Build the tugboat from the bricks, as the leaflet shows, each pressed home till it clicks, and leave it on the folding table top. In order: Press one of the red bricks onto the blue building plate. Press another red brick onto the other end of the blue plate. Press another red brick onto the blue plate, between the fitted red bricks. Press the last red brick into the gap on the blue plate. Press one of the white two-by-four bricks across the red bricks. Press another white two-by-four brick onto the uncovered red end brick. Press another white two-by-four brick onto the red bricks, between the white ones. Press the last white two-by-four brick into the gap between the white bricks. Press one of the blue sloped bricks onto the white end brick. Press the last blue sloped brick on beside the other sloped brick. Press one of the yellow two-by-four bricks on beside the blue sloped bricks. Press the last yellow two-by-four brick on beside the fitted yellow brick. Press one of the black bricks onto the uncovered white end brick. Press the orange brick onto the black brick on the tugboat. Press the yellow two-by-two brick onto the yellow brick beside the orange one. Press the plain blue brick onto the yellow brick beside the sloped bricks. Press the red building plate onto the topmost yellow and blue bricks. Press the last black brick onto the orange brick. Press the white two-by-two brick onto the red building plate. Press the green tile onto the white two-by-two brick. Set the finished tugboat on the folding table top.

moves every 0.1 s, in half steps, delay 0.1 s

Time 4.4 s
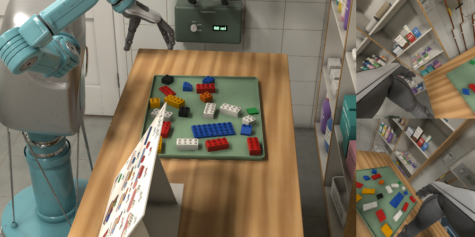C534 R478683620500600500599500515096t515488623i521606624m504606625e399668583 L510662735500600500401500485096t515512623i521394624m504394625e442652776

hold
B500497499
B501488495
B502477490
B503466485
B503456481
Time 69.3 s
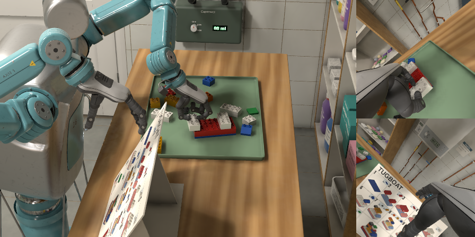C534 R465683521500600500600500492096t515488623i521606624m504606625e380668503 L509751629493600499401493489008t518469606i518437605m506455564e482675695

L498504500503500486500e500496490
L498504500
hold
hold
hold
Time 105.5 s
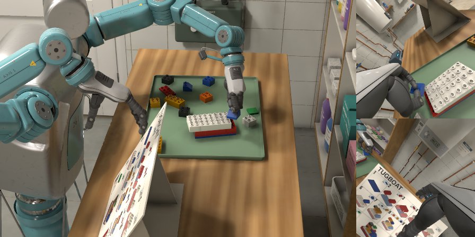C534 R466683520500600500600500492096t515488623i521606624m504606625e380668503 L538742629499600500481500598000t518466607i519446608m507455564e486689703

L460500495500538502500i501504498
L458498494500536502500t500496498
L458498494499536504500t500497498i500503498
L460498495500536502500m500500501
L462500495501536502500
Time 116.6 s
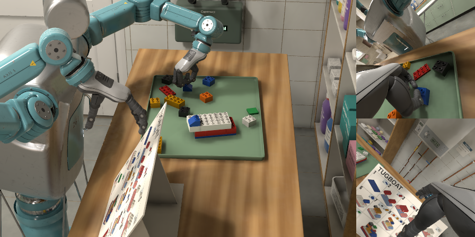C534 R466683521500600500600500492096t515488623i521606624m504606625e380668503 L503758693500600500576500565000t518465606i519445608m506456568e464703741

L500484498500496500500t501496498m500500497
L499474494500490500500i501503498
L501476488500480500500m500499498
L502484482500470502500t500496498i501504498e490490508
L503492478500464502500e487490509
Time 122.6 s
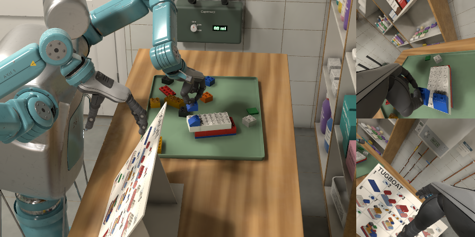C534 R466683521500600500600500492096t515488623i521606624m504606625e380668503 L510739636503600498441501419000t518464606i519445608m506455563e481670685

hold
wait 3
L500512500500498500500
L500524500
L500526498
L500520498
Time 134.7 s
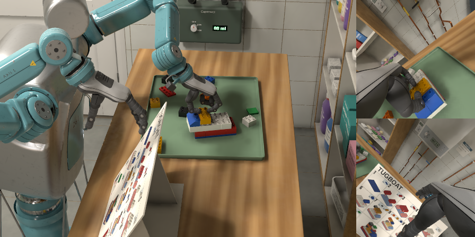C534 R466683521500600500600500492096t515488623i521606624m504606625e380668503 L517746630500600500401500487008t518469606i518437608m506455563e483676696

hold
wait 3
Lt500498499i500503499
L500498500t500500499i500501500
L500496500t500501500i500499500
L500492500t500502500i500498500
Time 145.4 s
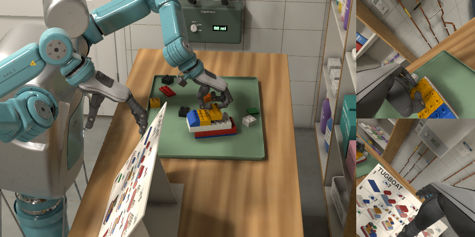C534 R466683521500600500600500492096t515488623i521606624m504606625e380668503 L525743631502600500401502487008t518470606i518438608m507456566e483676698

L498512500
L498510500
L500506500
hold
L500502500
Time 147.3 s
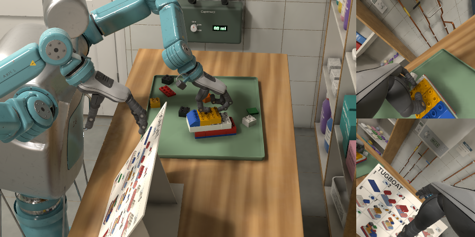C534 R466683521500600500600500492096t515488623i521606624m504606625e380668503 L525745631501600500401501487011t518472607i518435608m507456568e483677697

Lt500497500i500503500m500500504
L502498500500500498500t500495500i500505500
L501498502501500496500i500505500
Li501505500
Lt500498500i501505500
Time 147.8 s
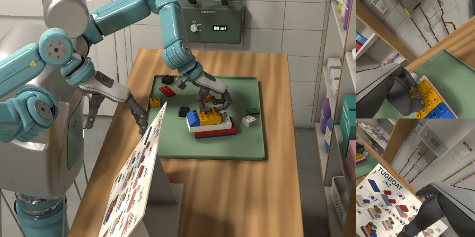C534 R466683521500600500600500492096t515488623i521606624m504606625e380668503 L525745632503600500401503487005t518467607i518439608m507456574e483677698

L500506500i501505500
L500512500t500498500i500505500
L500520502502500500500t500497500i500505500
L497530503t500497500i500505500
L497536503504500499500
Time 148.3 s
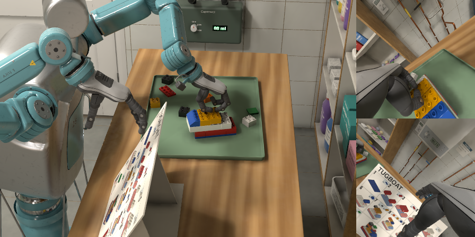C534 R465683521500600500600500492096t515488623i521606624m504606625e380668503 L525746632504600500401504487000t518464606i519445608m507456574e483677697

L495538503t500498501
L497536503502502509500t500499502
L497534503500502518500
L498524501499500512500t500499502e504506499
L496512501500500500500t500498502e499496498
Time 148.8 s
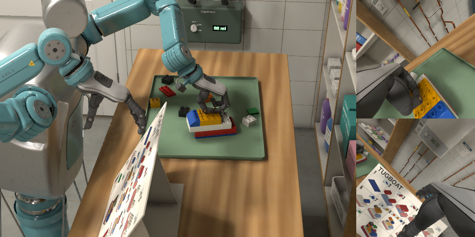C534 R465683521500600500600500492096t515488623i521606624m504606625e380668503 L525747632500600500401500488000t518461604i519448606m507456574e484678697

L496502499501500494500
L498494500501500496500t500497501i500501501
L500494500t500501500i500501500
Lt501497498i501504497m500500499
L500498500t501494497i501507496m500500497
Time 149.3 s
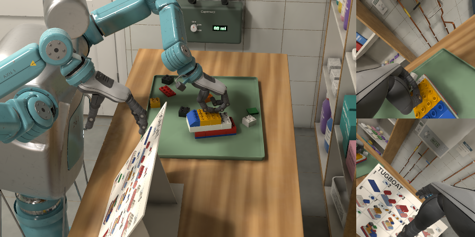C534 R466683521500600500600500492096t515488623i521606624m504606625e380668503 L525746632503600501401503488000t517460606i519448608m507456574e483677697

Lt501493496i502507495
Li501506497
L500496500t500498498i500501498
L500490500t500507500i498492500m500500502
L494478507500502500500t500513501i498484501
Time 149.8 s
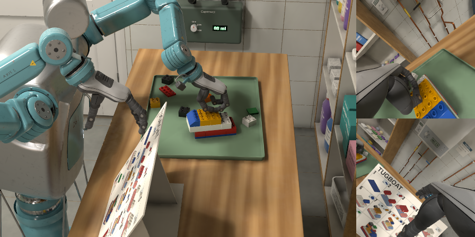C534 R466683521500600500600500492096t515488623i521606624m504606625e380668503 L525745632503600501401503488000t517460606i519449607m507456571e483676698

L484474517500506500500i498485501
L465488535500516502500t500510502m500500502
L450508554500524502500t500505500i499496500
L442522564500528502500e467506589
L439526566499528504500
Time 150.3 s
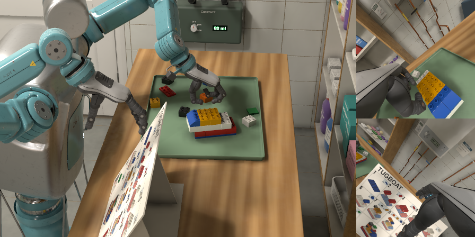C534 R466683520500600500600500492096t515488623i521606624m504606625e380668503 L518742639503600500400503498013t517473607i517433608m507456574e479675709

L440526562501526504500
L445528557501524504500
L459528542501518502500
L476526525500512502500
L489518510
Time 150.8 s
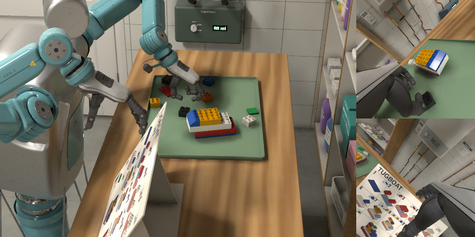C534 R465683521500600500600500492096t515488623i521606624m504606625e380668503 L503750655501600500402501522015t517474606i517432608m507456574e468682731

hold
hold
L500500500
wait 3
L502514500
L502528500502500500500
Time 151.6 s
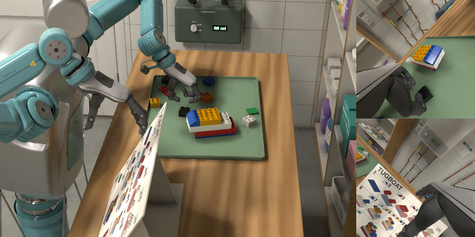C534 R466683521500600500600500492096t515488623i521606624m504606625e380668503 L502751655500600500403500523015t517474606i517432608m507456574e468683732

L500532500
L500524500e507506496
L500516500
L500510500
hold
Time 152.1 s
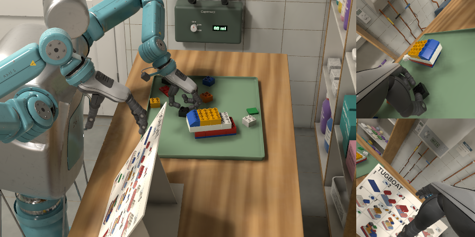C534 R466683521500600500600500492096t515488623i521606624m504606625e380668503 L503757655500600500403500523015t517474606i517432608m507456574e470685730

hold
hold
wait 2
Lt500495500i500505500
hold
hold
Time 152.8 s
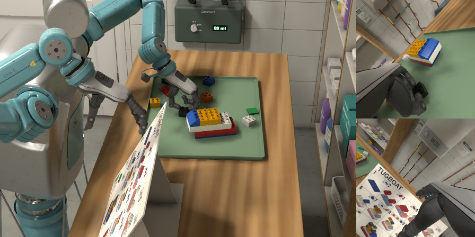C534 R466683521500600500600500492096t515488623i521606624m504606625e380668503 L502758655500600500403500523010t517471606i518436608m507456574e471686730

Li500505500
Lt500499500i500505500
Lt500503500i500501500
Lt500500499i500502498m500500499
Lt500497498i501504497m500500497
Lt500493498i501506497
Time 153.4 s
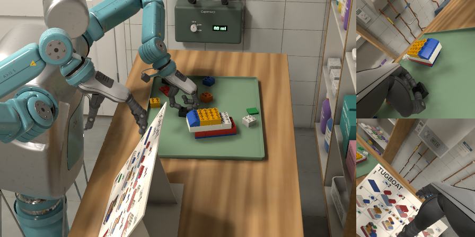C534 R466683521500600500600500492096t515488623i521606624m504606625e380668503 L502758655500600500403500523008t517471606i518439607m507456573e471686730

Lm500500497
Lm500500497
Li501507497m500500497
L502502500m500500497
hold
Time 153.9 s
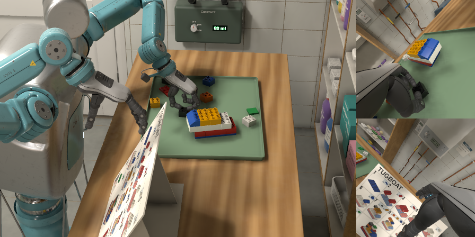C534 R465683521500600500600500492096t515488623i521606624m504606625e380668503 L502758655500600500403500523007t517470607i518438608m507456568e470686730

L502498500m500500497
L502494500
L503482497500504500500
L508468494500510500500m500500497
L517462488500518500500
L527464482500528500500
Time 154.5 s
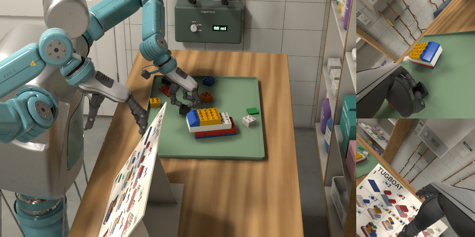C534 R466683521500600500600500492096t515488623i521606624m504606625e380668503 L503754655500600501404500526007t517470607i518438608m507456565e469684731

L532468477500536500500m500499499
L533468475498538500500e497486495
L533466475498536500500e500484490
L533468475500536500500e505488487
L533468475500538500500e510494484
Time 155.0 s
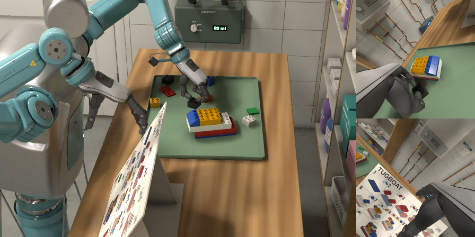C534 R465683521500600500600500492096t515488623i521606624m504606625e380668503 L512744648500600500417500556008t517470607i518438608m507455563e469680729

L535468475500538498500e512496482
L534474477500538498500
L533484475500538500500
L535494475498536500500
L535498475499536498500
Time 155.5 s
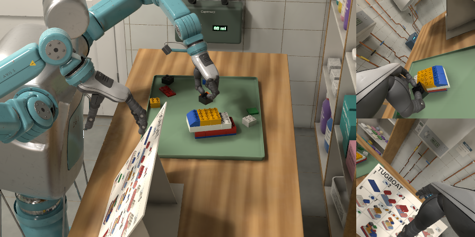C534 R466683521500600500600500492096t515488623i521606624m504606625e380668503 L521738641500600500442500581008t517470607i518438608m507455563e474682724

L532498477500538498500
L532498477500538500500
L533498475500538500500
L533498475500536498500
L528502478500532498500
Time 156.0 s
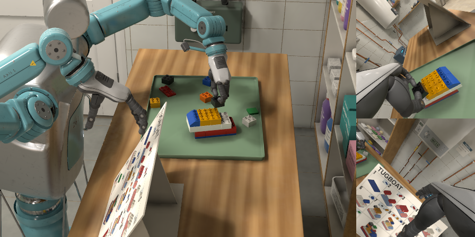C534 R466683521500600500600500492096t515488623i521606624m504606625e380668503 L530737635500600500472500596008t517470607i518438608m507455563e482690714

L522510485500524500500e519514461
L512512493500514500500
L505506497500506498500
hold
hold
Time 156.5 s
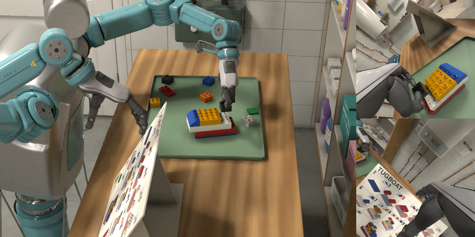C534 R466683521500600500600500492096t515488623i521606624m504606625e380668503 L534739632501600500487501599008t517470607i518438608m507455563e485692708

hold
hold
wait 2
L500512500
L498522501500500502500
L498524501
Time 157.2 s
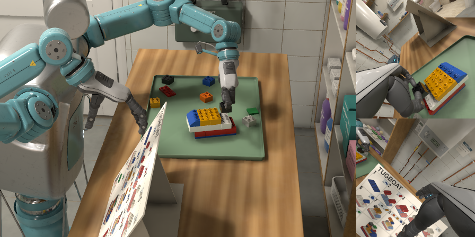C534 R466683521500600500600500492096t515488623i521606624m504606625e380668503 L534741632500600500487501599008t517470607i518438608m507455563e485693709

L498520500
L498516500
L498512500
L500510500
L500508500
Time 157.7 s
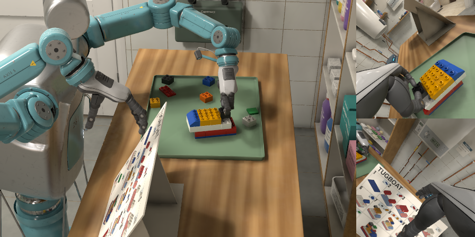C534 R466683521500600500600500492096t515488623i521606624m504606625e380668503 L533745632500600499487501599008t517470607i518438608m507455563e485695709

L500510502
L500514502
L500520502498500500500
L501526504498500501500
L501528504498500501500
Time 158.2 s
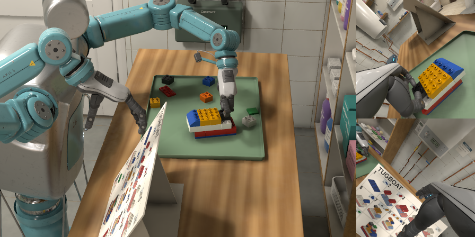C534 R465683521500600500600500492096t515488623i521606624m504606625e380668503 L533747632501600498487502599008t518469607i518438608m507455563e485697710

L501528504498500501500
L501528502503500503500
L501526502509500504500
L501518502508500502500
L500510502
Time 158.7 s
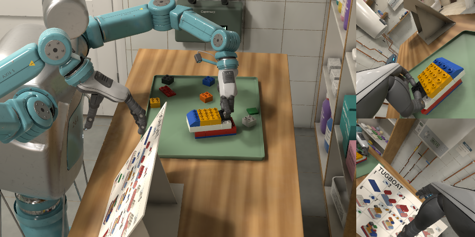C534 R465683520500600500600500492096t515488623i521606624m504606625e380668503 L533747632500600499487501599008t518469606i518437607m507455563e486697709

L500504500500500500500
L500498500e498492501
L500498500
L500498500500500498500
hold
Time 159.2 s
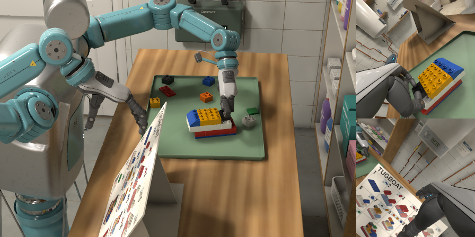C534 R466683521500600500600500492096t515488623i521606624m504606625e380668503 L533747632500600499487501599008t518469607i518438608m507455563e485696709

hold
Lt500496498i501505498
Lt500499499i500502499
Lt500501500i500499500
Lt500502500i500498500
Lt500503500i500497500
Lt500504500i500495500m500500502
Li499495500m500501506
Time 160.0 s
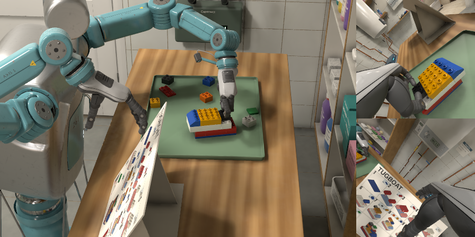C534 R466683521500600500600500492096t515488623i521606624m504606625e380668503 L533747632500600499487501599011t517472607i518436608m507455563e485696709

hold
L500498502m500500506
L496484509500498500500m499500506
L492470525500492500500i500500499
L485478554500484500500
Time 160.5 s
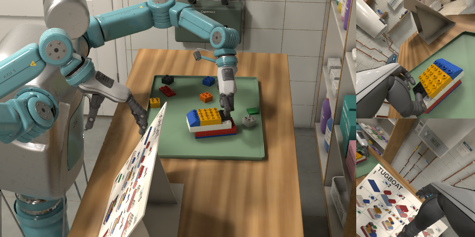C534 R466683520500600500600500492096t515488623i521606624m504606625e380668503 L533744633501600499486501599015t518474607i517432608m506456572e485695710

L481496580500476500500m500500502
L476510593500472502500e449494584
L475514597500472502500e441492583
L473516596502472500500
L475518595502470500500
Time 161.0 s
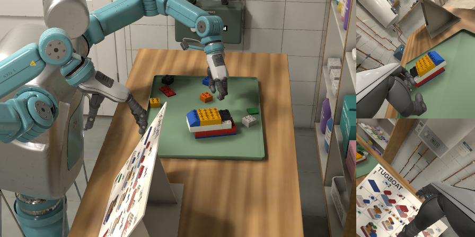C534 R466683521500600500600500492096t515488623i521606624m504606625e380668503 L526745658501600500461501592015t518474607i517432607m506456574e470693733

L476518593500472502500
L477518587500474502500
L483522564502480500500
L491524539502488500500
L496516518
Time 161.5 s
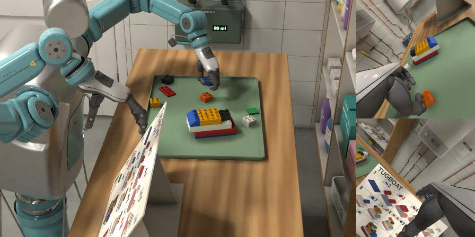C534 R465683521500600500600500492096t515488623i521606624m504606625e380668503 L522750677500600500443500582015t518474607i517432607m506456574e457696745

L499506506
hold
hold
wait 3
L500514500
L499528498500504500500e505502497
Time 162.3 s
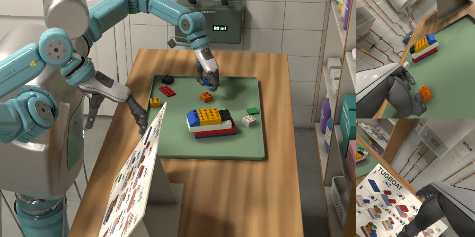C534 R466683521500600500600500492096t515488623i521606624m504606625e380668503 L521751678500600500443500582015t518474607i517432607m506456574e456697746

L499532498
L500524500
L500518500
L500510500
hold
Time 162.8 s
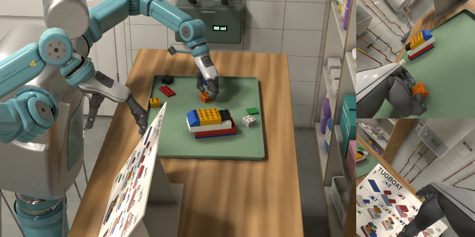C534 R466683521500600500600500492096t515488623i521606624m504606625e380668503 L521758678500600500444500583015t518474607i517432607m506456574e457699746

hold
L500500500
hold
hold
Lt500495499i500505500
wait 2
Lt500498500i501505500
Lt500499500i501505500
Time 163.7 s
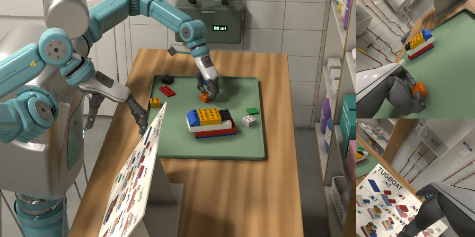C534 R466683521500600500600500492096t515488623i521606624m504606625e380668503 L521758678500600500444500583009t518470606i518436608m506456574e457699746

Lt500499500
Lt500501499i500501499
Lt500498498i500502498m500500498
Lt500496497i500504497m500500497
Lt500496498
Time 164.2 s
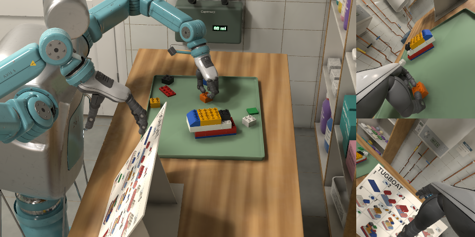C534 R466683521500600500600500492096t515488623i521606624m504606625e380668503 L521758678500600500444500583008t518470606i518438608m506456574e457699746

Lt500499500i500502499m500500497
Lt500501500m500500497
Lm500500497
Lt500499499i501504499m500500497
L500496500t500498499m500500497
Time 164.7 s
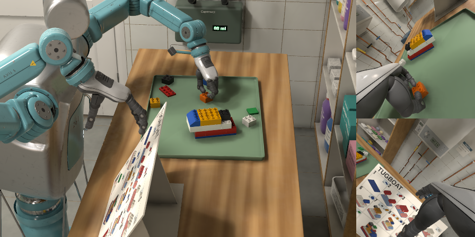C534 R466683521500600500600500492096t515488623i521606624m504606625e380668503 L521758678500600500444500583008t518470606i518438607m506456569e457699746

L500492500
L501482494500502500500
L505468481500506500500
L512460460500512500500
L518460432500518500500
